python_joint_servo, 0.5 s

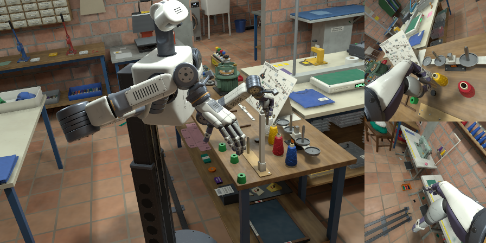R joints 65 110 -39 135 -92 78 -132, 359 -420 475, 0 -1 -100, 96 -29 0, 96, tips 15 -12 123, 21 106 124, 4 106 125, -13 107 122, -28 104 102. L joints 2 17 0 128 -19 -114 57, 418 364 199, 1 1 -100, -41 -91 -1, 4, tips 15 -36 124, 24 -55 126, 6 -54 125, -10 -43 56, -22 -42 51. Torso joints 830. Base. Camera 549 -1262 976, -31 84 -44, 95 30 -10
right.servo_j([1.141, 1.918, -0.676, 2.350, -1.599, 1.369, -2.304])
right.gripper.move(0.096)
right.move_thumb(0.015, -0.012, 0.123)
right.move_index(0.021, 0.106, 0.124)
right.move_middle(0.004, 0.106, 0.125)
right.move_ring(-0.013, 0.107, 0.122)
right.move_little(-0.028, 0.104, 0.102)
left.servo_j([0.040, 0.296, 0.009, 2.239, -0.332, -1.981, 0.996])
left.gripper.move(0.004)
left.move_thumb(0.015, -0.036, 0.124)
left.move_index(0.024, -0.055, 0.126)
left.move_middle(0.006, -0.054, 0.125)
left.move_ring(-0.010, -0.043, 0.056)
left.move_little(-0.022, -0.042, 0.051)
torso.move(0.830)
base.move(0.000, 0.000, 0.000)

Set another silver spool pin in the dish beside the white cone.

right.servo_j([1.142, 1.920, -0.677, 2.352, -1.598, 1.368, -2.304])
left.servo_j([0.178, 0.383, 0.160, 1.927, -0.245, -1.808, 0.985])
left.gripper.move(0.000)
left.move_thumb(0.017, -0.048, 0.120)
left.move_index(0.023, -0.049, 0.124)
left.move_middle(0.006, -0.050, 0.123)
left.move_ring(-0.011, -0.044, 0.055)
left.move_little(-0.021, -0.041, 0.051)
